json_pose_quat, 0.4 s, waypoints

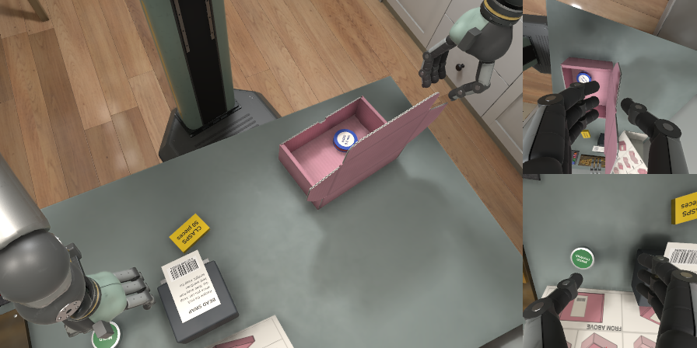R 562 -521 117, -1 1 -100, 3 100 1, 76, tips 0 -47 145, 23 46 147, 0 46 147, -23 45 146. L 598 185 250, 2 -20 -98, 100 0 2, 29, tips 0 24 145, 23 -23 146, 0 -22 146, -23 -23 147. Base. Camera 769 -356 835, -34 24 -91, 58 81 0
{"right": {"position": [0.562, -0.521, 0.117], "rotation": [0.004, -0.014, -1.000, -0.005], "gripper": 0.076, "thumb": [0.000, -0.047, 0.145], "index": [0.023, 0.046, 0.147], "middle": [0.000, 0.046, 0.147], "ring": [-0.023, 0.045, 0.146]}, "left": {"position": [0.598, 0.185, 0.250], "rotation": [0.077, 0.703, 0.704, -0.063], "gripper": 0.029, "thumb": [0.000, 0.024, 0.145], "index": [0.023, -0.023, 0.146], "middle": [0.000, -0.022, 0.146], "ring": [-0.023, -0.023, 0.147]}, "base": [0.000, 0.000, 0.000]}

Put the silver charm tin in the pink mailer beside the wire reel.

{"right": {"position": [0.574, -0.585, 0.055], "rotation": [0.002, -0.014, -1.000, -0.001], "thumb": [0.000, -0.048, 0.145], "index": [0.023, 0.045, 0.147]}, "left": {"position": [0.598, 0.185, 0.249], "rotation": [0.077, 0.703, 0.704, -0.065], "gripper": 0.030, "thumb": [0.000, 0.025, 0.145], "index": [0.023, -0.023, 0.147], "middle": [0.000, -0.023, 0.146]}}
